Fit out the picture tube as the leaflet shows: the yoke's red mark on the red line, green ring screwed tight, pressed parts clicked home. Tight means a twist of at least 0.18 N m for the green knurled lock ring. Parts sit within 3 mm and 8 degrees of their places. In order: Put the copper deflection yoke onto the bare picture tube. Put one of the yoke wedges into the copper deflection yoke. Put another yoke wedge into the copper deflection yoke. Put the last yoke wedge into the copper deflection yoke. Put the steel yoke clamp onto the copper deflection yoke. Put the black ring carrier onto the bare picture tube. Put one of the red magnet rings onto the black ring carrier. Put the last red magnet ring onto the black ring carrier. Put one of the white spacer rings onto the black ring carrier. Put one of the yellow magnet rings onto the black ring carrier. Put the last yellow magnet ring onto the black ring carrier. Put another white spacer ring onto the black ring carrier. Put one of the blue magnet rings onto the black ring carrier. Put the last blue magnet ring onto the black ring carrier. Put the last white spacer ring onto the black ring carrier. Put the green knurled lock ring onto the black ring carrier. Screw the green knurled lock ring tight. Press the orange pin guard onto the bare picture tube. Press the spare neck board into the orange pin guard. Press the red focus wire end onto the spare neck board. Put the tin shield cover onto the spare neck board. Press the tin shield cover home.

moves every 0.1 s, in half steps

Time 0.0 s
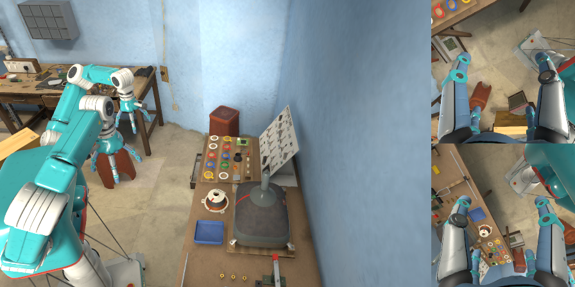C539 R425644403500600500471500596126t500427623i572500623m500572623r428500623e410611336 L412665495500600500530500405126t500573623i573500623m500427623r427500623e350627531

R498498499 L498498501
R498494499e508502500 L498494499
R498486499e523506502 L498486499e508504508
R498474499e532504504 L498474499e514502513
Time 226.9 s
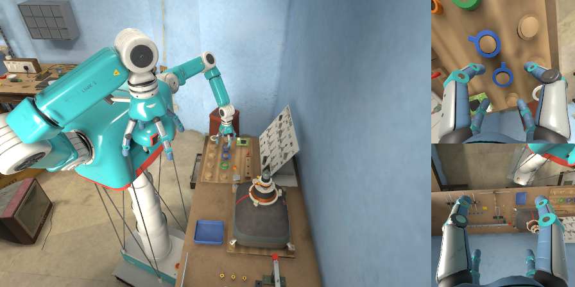C539 R469594372500600500581500559126t500427623i572500623m500572623r428500623e410574346 L520748563499600500408499462081t500552624i545500623m500457623r455500623e490636593

L504504507499440498500t500491500i495500500m500504500r505500500
L504506507502440499500t500491500i496500500r503500500
L503506505502440499500t500499500i498500500r502500500
L502508506500440500500t500498500i491500499m500508499r509500499e505504497
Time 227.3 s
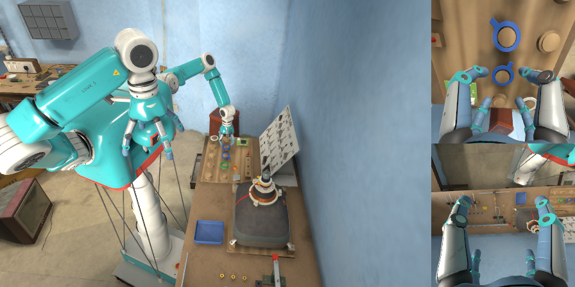C539 R469594372500600500581500559126t500427623i572500623m500572623r428500623e410574346 L521750564499600500434500424068t500542624i540500623m500461623r460500623e490637593

L501510504500440500500t500496500i499500500m500501500r501500500e503510497
L501510502500440500500t500495499i496500499m500504499r504500499e498512501
L499512502502440499500i502500500m500497500r497500500e498512501
L501512502502440499500t500499500i502500500r498500500
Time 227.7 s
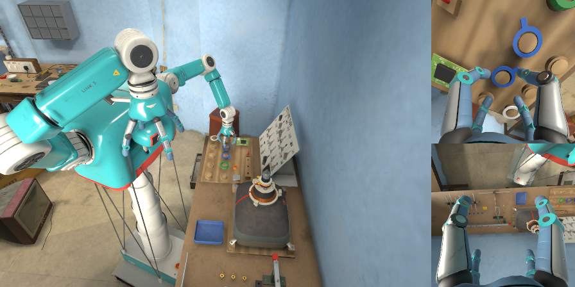C539 R469594372500600500581500559126t500427623i572500623m500572623r428500623e410574346 L521752565499600500475500403061t500539623i536500623m500464623r464500623e490640593

L501512502500444500500
L498506501500464500500
hold
hold
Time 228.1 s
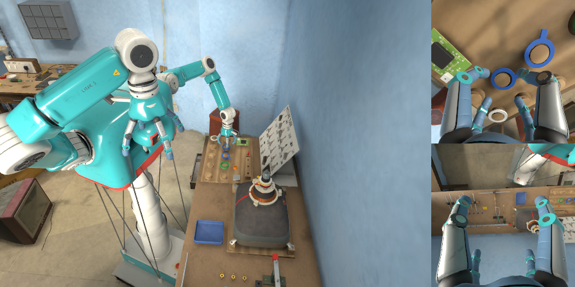C539 R469594372500600500581500559126t500427623i572500623m500572623r428500623e410574346 L521754565499600500502500400064t500539623i538500623m500462623r462500623e490641593

L500498500
L500502500
L498516501500498500500
L497530503
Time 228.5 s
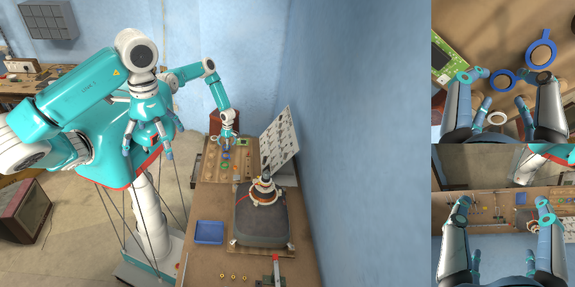C539 R469594372500600500581500559126t500427623i572500623m500572623r428500623e410574346 L521757565499600500503500400064t500539623i538500623m500462623r462500623e490643593

L497532503
L498526501
L500514500
hold
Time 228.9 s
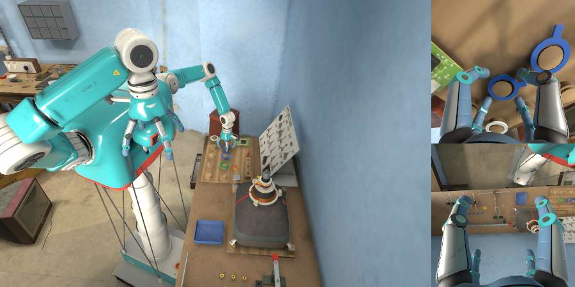C539 R469594372500600500581500559126t500427623i572500623m500572623r428500623e410574346 L521762565499600500503500400064t500539623i538500623m500462623r462500623e490648591

hold
Lt500495500i496500500m500504500r504500500
Li495500500m500505500r505500500
Lt500495500
Lt500494500i495500500m500505500r505500500
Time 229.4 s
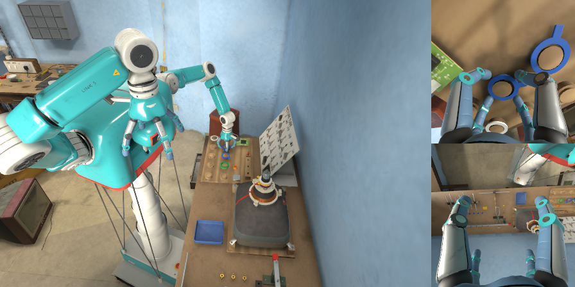C539 R469594372500600500581500559126t500427623i572500623m500572623r428500623e410574346 L521762565499600500503500400055t500534623i534500623m500466623r466500623e490648591

Lt500495500i495500500m500505500r505500500
hold
Lt500497499i496500499m500504499r504500499
L498498501t500494498i492500498m500509498r509500498
Lt500493497i490500497m500510497r510500497
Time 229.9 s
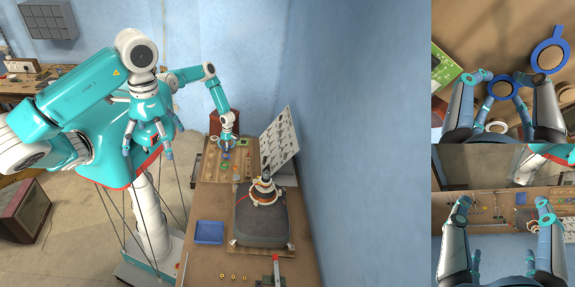C539 R469594372500600500581500559126t500427623i572500623m500572623r428500623e410574346 L521762565499600500503500400049t500530623i531500623m500468623r469500623e490648591

hold
Lt500494498
hold
hold
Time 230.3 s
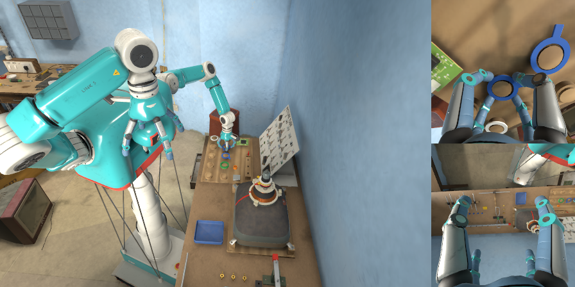C539 R469594372500600500581500559126t500427623i572500623m500572623r428500623e410574346 L521762565499600500503500400048t500530623i530500623m500469623r469500623e490648592

L500474500499502498500
L499448498499506498500
L502420493498518499500
L507402478497530497500
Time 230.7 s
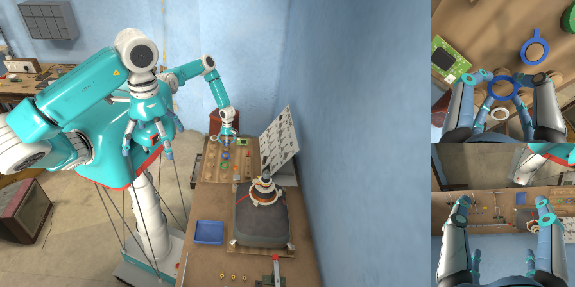C539 R469594372500600500581500559126t500427623i572500623m500572623r428500623e410574346 L522749564500600499493499400048t500530623i530500623m500469623r469500623e489639593

L514404445497536495500
L521418414497536495500
L526426400497536497500
L528430395497536495500
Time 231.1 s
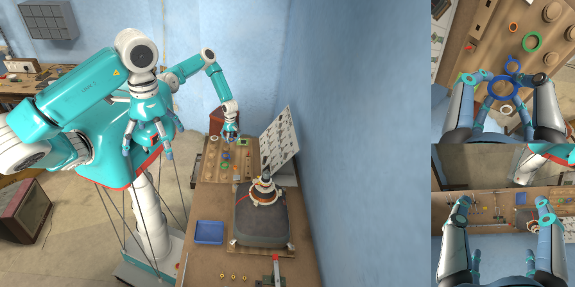C539 R469594372500600500581500559126t500427623i572500623m500572623r428500623e410574346 L526731545504600496466497406048t500530623i530500623m500469623r469500623e491631593

L528432393498536494500
L526432396498536494500
L526430396498536494500
L526430396498536494500e549516458
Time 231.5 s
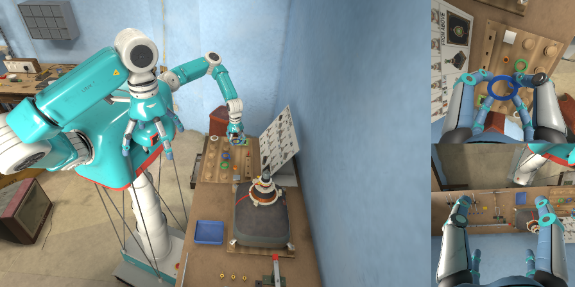C539 R469594372500600500581500559126t500427623i572500623m500572623r428500623e410574346 L532716521507600494441499419048t500530623i530500623m500469623r469500623e499634587

L526432396498536494500e553514451
L528432395498536492500e557514440
L526432396500536492500
L526430396500534492500
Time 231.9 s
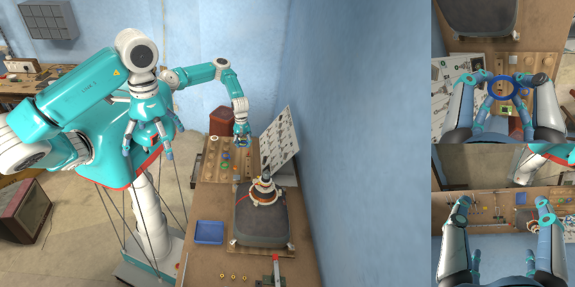C539 R469594372500600500581500559126t500427623i572500623m500572623r428500623e410574346 L539701498510599491421503439048t500530623i530500623m500469623r469500623e511637574

L526430396500536492500
L526430396500536492500
L528430395500536492500
L528430395500536492500
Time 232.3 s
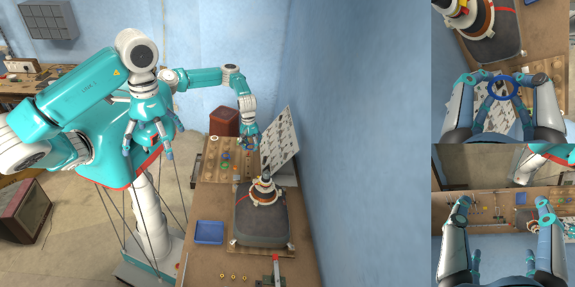C539 R469594372500600500581500559126t500427623i572500623m500572623r428500623e410574346 L545686475514598488408508463047t500529623i530500623m500469623r470500623e522637555

L526432396502534491500
L526434394502534491500
L526452394502534491500
L525472398502532491500
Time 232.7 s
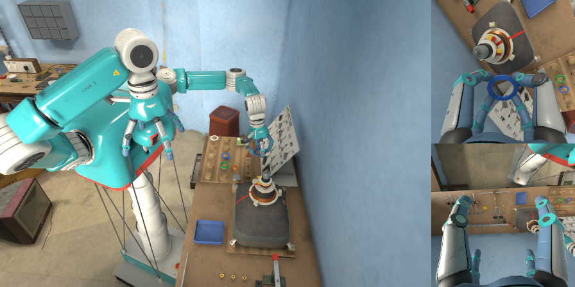C539 R469594372500600500581500559126t500427623i572500623m500572623r428500623e410574346 L551675451516598486402514488047t500529623i530500623m500469623r470500623e528632532

L521488416500522494500
L516496436499512496500
L512502451
L510508458
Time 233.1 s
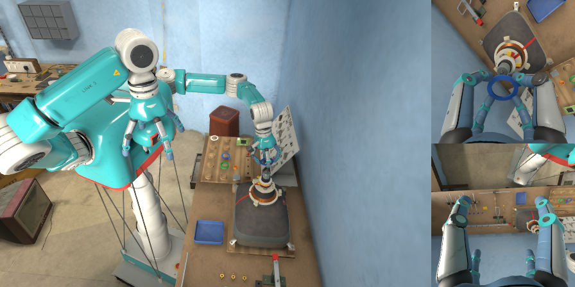C539 R469594372500600500581500559126t500427623i572500623m500572623r428500623e410574346 L555675437517597485401516496047t500529623i530500623m500469623r470500623e528631516

L504518474499500498500
L500524492
L500528500
L499530502
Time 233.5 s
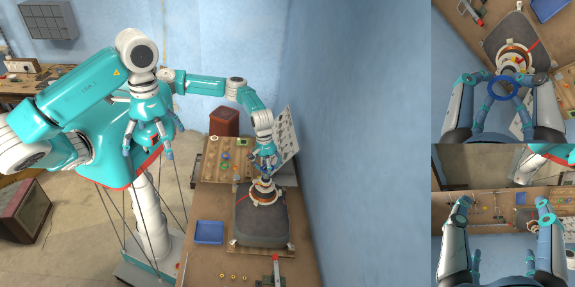C539 R469594372500600500581500559126t500427623i572500623m500572623r428500623e410574346 L556681435517597485402517497047t500529623i530500623m500469623r470500623e527634513

L498530501
L498528501
L498528501
L499526502
